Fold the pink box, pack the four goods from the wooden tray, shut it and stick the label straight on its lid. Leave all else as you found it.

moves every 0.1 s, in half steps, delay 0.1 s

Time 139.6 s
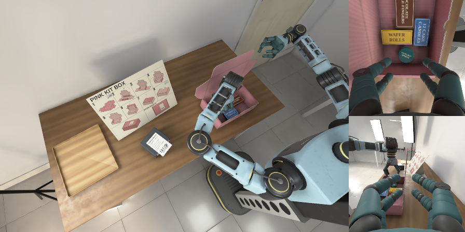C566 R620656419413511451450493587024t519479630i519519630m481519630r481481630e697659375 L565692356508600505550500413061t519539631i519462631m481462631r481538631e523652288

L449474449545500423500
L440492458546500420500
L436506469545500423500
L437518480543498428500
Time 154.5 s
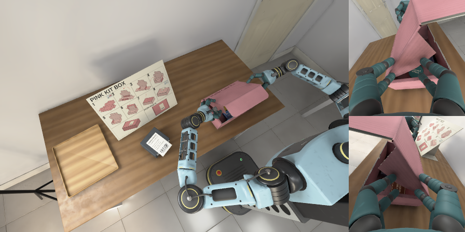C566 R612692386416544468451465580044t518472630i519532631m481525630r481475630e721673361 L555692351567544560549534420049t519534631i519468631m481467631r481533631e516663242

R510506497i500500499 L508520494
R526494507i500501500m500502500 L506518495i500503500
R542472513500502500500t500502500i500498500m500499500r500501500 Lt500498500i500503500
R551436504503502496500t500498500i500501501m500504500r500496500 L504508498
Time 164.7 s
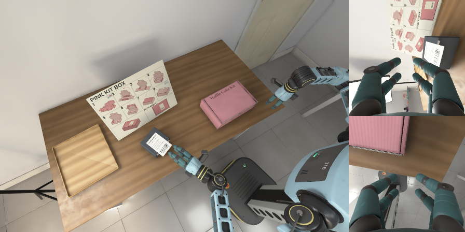C566 R636688358500600500575500566036t519474631i519526631m481526631r481474631e710652368 L500681288421511560508599494023t519520631i519480631m481480631r481520631e547648184

hold
hold
hold
L504514498
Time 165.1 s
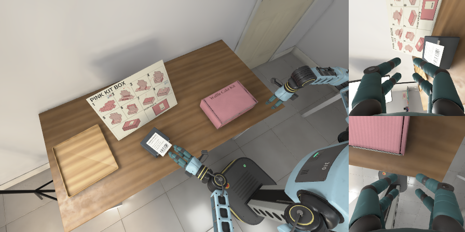C566 R636688358500600500575500566036t519474631i519526631m481526631r481474631e710652368 L500681288421511560508599493023t519520631i519480631m481480631r481520631e547648184

L504530498
L504540498
L505538497
L503526496
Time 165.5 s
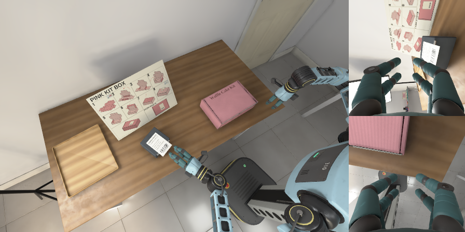C566 R636688358500600500575500566036t519474631i519526631m481526631r481474631e710652368 L500685288421511560508599493023t519520631i519480631m481480631r481520631e546650185

hold
hold
hold
hold
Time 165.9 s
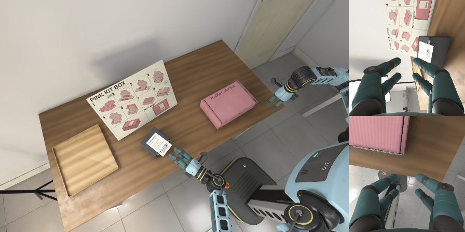C566 R636688358500600500575500566036t519474631i519526631m481526631r481474631e710652368 L500688288421511560508599494023t519520631i519480631m481480631r481520631e546651185

L501520502
L498542505
L495566509500502500500
L493580512
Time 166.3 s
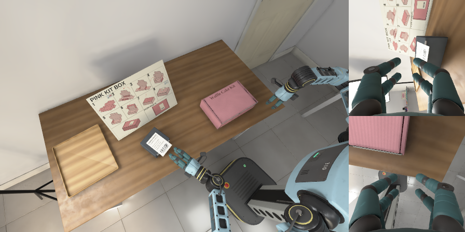C566 R636688358500600500575500566036t519474631i519526631m481526631r481474631e710652368 L500692288421511560508599494023t519520631i519480631m481480631r481520631e546653186

L487576515
L481562520
L472540525
L467524527502500499500
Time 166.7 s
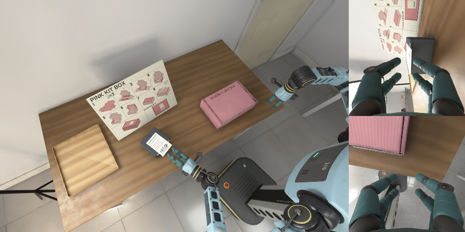C566 R636688358500600500575500566036t519474631i519526631m481526631r481474631e710652368 L497704292421510561508599494023t519520631i519480631m481480631r481520631e545661190

L467510525
L470504521
L480500514
hold
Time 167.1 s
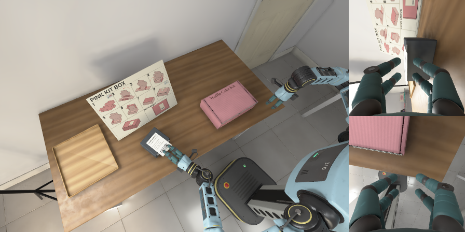C566 R636688358500600500575500566036t519474631i519526631m481526631r481474631e710652368 L492707296421510561508599494023t519520631i519480631m481480631r481520631e544666194

hold
hold
hold
R487496515 Lt500496500i500505500m500505500r500495500
R470490535
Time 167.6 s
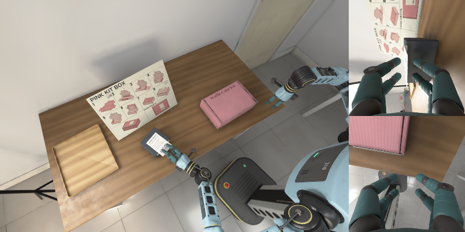C566 R636688358500600500575500566036t519474631i519526631m481526631r481474631e710652368 L491707296421510561509599494023t519520631i519480631m481480631r481520631e544667195

R448484563 Lt500496500i500505500m500505500r500495500
R429478583 L502498499t500496500i500505500m500505500r500495500
R412474603e413474513 L505488497t500496500i500505500m500505500r500495500
R403470612e398464509 L508478494t500496500i500505500m500505500r500495500
